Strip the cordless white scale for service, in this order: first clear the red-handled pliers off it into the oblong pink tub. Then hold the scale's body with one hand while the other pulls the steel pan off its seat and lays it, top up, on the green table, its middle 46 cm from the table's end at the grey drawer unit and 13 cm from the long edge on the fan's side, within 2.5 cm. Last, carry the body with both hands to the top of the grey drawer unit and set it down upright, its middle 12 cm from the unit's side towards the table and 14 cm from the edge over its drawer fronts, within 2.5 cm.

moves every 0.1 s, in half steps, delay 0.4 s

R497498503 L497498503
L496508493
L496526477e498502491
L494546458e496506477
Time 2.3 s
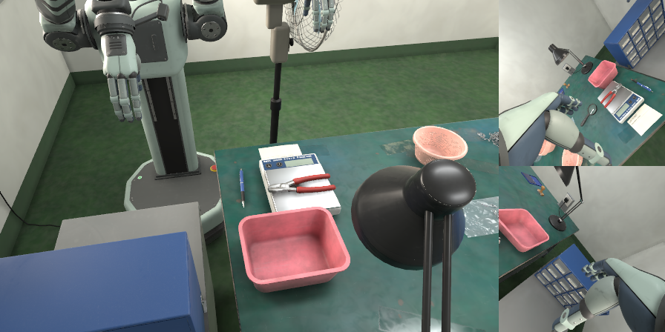C544 R447585385500600500516501401081t513490603i518589604m503590605r489590602e393537458 L539574456500600501483499599081t513510603i518411604m503411605r489410602e477524495

L493562441
L494576430
L491584424
L492588421
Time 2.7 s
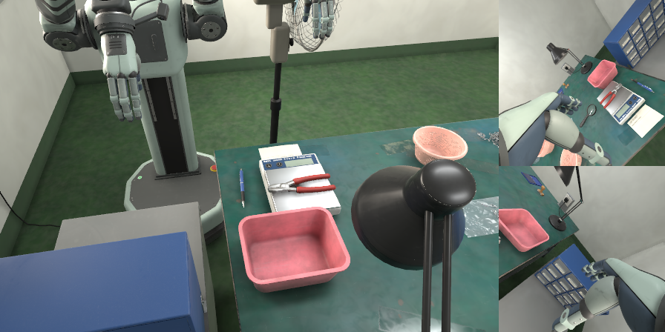C544 R447585385499600501516501401081t513490603i518589604m503590605r489590602e393537458 L538578452500600500483499599081t513510603i518411604m503411605r489410602e477524494

L492588421
L493586423
L493586423
L492588421e512556433
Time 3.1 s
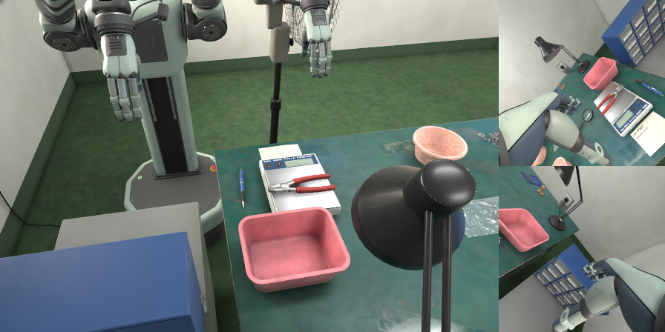C544 R447585384499600501516501401081t513490603i518589604m503590605r489590602e393537458 L537596436500600501484499599081t513510603i518411604m503411605r489410602e477528482

L492586421499498498500
L491582424
L492572434
L493558448
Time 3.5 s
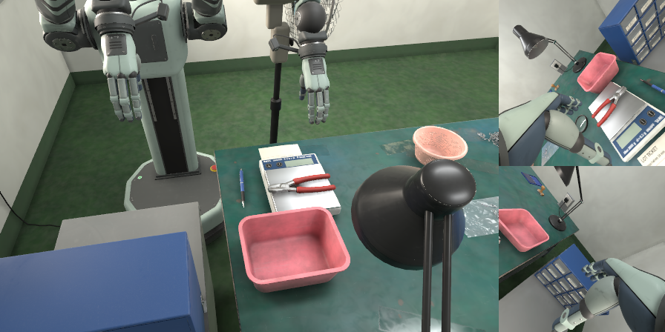C544 R447585385499600500516501401081t513490603i518589604m503590605r489590602e393537458 L536616418499600501484499599081t513510603i518411604m503411605r489410602e481537468

L496540464
L497520481
L498508494
L497500500499500498500
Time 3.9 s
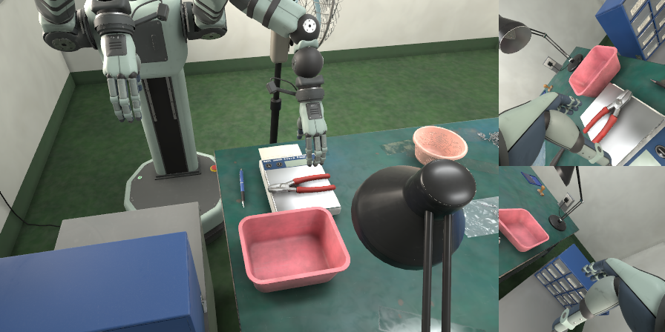C544 R447585384499600501516501401081t513490603i518589604m503590605r489590602e393537458 L535634402500600501483499598081t513510603i518411604m503411605r489410602e483550456

hold
hold
hold
hold
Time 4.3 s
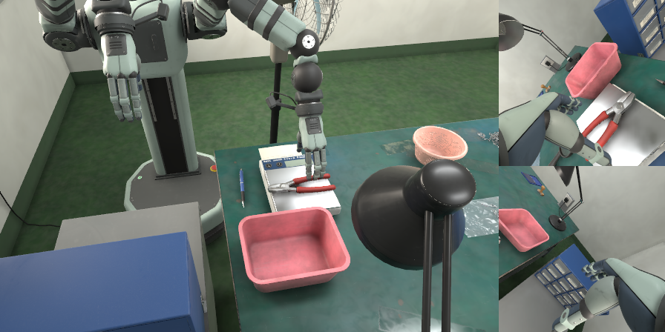C544 R447585385499600500516501401081t513490603i518589604m503590605r489590602e393537458 L535638398500600500483500598081t513510603i518411604m503411605r489410602e485555453

hold
L497494503
L495494504
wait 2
L498500501
L496516495t500497501i500503501m500504500r500504500
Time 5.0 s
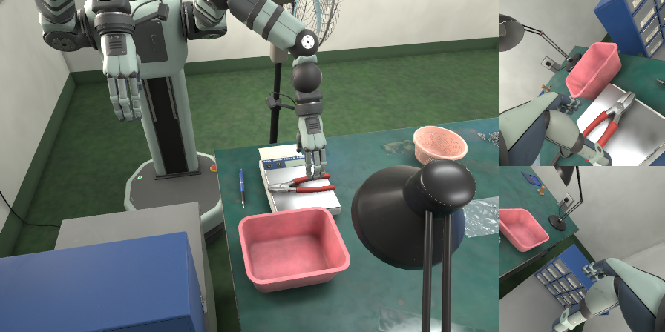C544 R447585385499600501516501401081t513490603i518589604m503590605r489590602e393537458 L534638398500600500483500598081t513510603i518411604m503411605r489410602e484554453

L492532491t500496501i500505501m500505500r500505500
L491542486t500495501m500505500r500505500
L491544486t500495500i500505500m500505500r500505500
L492540491t500495500i500505500m500505500r500505500
